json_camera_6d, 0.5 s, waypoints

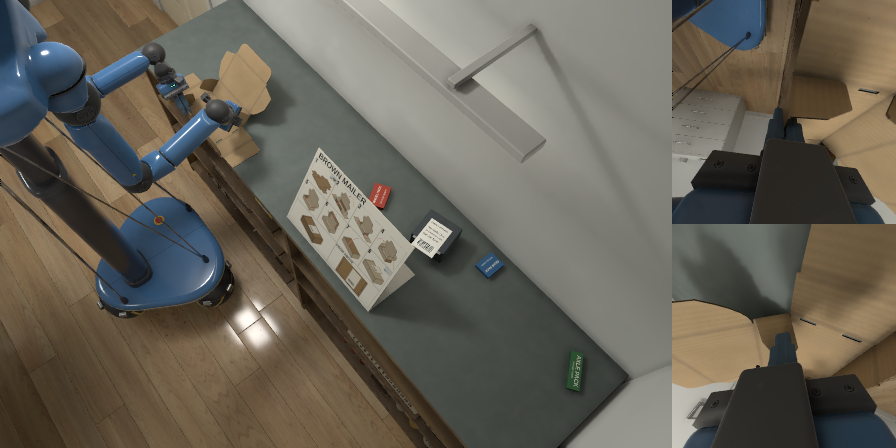R -357 -372 1891, 6 -9 99, -50 86 11, 0. L -544 -412 1935, 31 72 61, 79 -56 26, 7. Base. Camera 1574, -2 -45 -89
{"right": {"position": [-0.357, -0.372, 1.891], "rotation": [0.863, 0.505, -0.005, -0.502, 0.859, 0.106], "gripper": 0.000}, "left": {"position": [-0.544, -0.412, 1.935], "rotation": [-0.529, -0.405, 0.746, 0.790, -0.557, 0.257], "gripper": 0.007}, "base": [0.000, 0.000, 0.000]}

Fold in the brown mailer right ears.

{"right": {"position": [-0.364, -0.394, 1.937], "rotation": [0.881, 0.401, -0.250, -0.393, 0.916, 0.080], "gripper": 0.000}, "left": {"position": [-0.544, -0.413, 1.935], "rotation": [-0.529, -0.408, 0.744, 0.791, -0.555, 0.257], "gripper": 0.000}, "base": [0.000, 0.000, 0.000]}
